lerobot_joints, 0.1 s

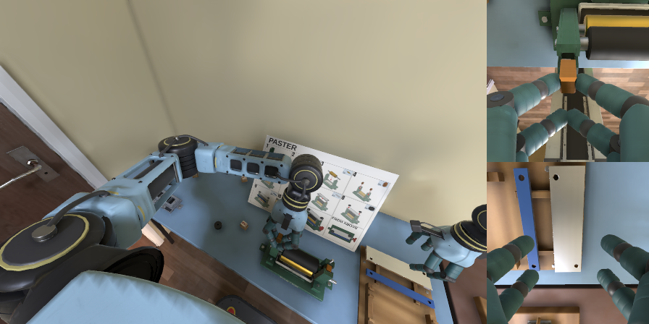R joints 76 64 -86 97 83 -82 33, 481 -331 124, 0 0 -100, 100 0 0, 58, tips 19 -37 131, 19 37 131, -19 37 131, -19 -37 131. L joints 72 25 -82 108 -85 98 -6, 320 32 163, -35 0 -94, 0 -100 0, 8, tips 18 12 130, 19 -12 131, -19 -6 128, -19 6 128. Torso joints 716. Base. Camera 126 37 639, 62 34 -71, 48 -88 0
{"right_j1.pos": 76.3, "right_j2.pos": 64.3, "right_j3.pos": -86.5, "right_j4.pos": 96.9, "right_j5.pos": 82.9, "right_j6.pos": -81.9, "right_j7.pos": 33.1, "right_grip.pos": 52, "right_thumb_x.pos": 18.7, "right_thumb_y.pos": -37.3, "right_thumb_z.pos": 130.5, "right_index_x.pos": 18.6, "right_index_y.pos": 37.2, "right_index_z.pos": 131.2, "right_middle_x.pos": -18.6, "right_middle_y.pos": 37.0, "right_middle_z.pos": 131.3, "right_ring_x.pos": -18.6, "right_ring_y.pos": -37.1, "right_ring_z.pos": 131.1, "left_j1.pos": 72.1, "left_j2.pos": 25.3, "left_j3.pos": -81.6, "left_j4.pos": 108.2, "left_j5.pos": -85.2, "left_j6.pos": 98.5, "left_j7.pos": -6.5, "left_grip.pos": 8, "left_thumb_x.pos": 18.5, "left_thumb_y.pos": 12.2, "left_thumb_z.pos": 130.3, "left_index_x.pos": 18.6, "left_index_y.pos": -12.4, "left_index_z.pos": 130.6, "left_middle_x.pos": -18.6, "left_middle_y.pos": -5.8, "left_middle_z.pos": 127.6, "left_ring_x.pos": -18.6, "left_ring_y.pos": 5.6, "left_ring_z.pos": 127.5, "t1.pos": 716.4, "forward.pos": 0.0, "left.pos": 0.0, "turn_left.pos": 0.0}

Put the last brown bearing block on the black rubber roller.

{"right_j1.pos": 76.3, "right_j2.pos": 64.3, "right_j3.pos": -86.5, "right_j4.pos": 97.0, "right_j5.pos": 82.9, "right_j6.pos": -81.9, "right_j7.pos": 33.1, "right_grip.pos": 53, "right_thumb_x.pos": 18.7, "right_thumb_y.pos": -38.2, "right_thumb_z.pos": 130.6, "right_index_x.pos": 18.6, "right_index_y.pos": 38.1, "right_index_z.pos": 131.1, "right_middle_x.pos": -18.6, "right_middle_y.pos": 37.7, "right_middle_z.pos": 131.2, "right_ring_x.pos": -18.6, "right_ring_y.pos": -37.8, "right_ring_z.pos": 131.1, "left_j1.pos": 70.8, "left_j2.pos": 25.2, "left_j3.pos": -82.9, "left_j4.pos": 107.7, "left_j5.pos": -87.1, "left_j6.pos": 97.1, "left_j7.pos": -7.3, "left_grip.pos": 0, "left_thumb_x.pos": 18.5, "left_thumb_y.pos": 0.3, "left_thumb_z.pos": 125.2, "left_index_x.pos": 18.6, "left_index_y.pos": 6.2, "left_index_z.pos": 122.2, "left_middle_x.pos": -18.6, "left_middle_y.pos": 4.7, "left_middle_z.pos": 121.9, "left_ring_x.pos": -18.6, "left_ring_y.pos": -4.7, "left_ring_z.pos": 121.8, "t1.pos": 716.4, "forward.pos": 0.0, "left.pos": 0.0, "turn_left.pos": 0.0}
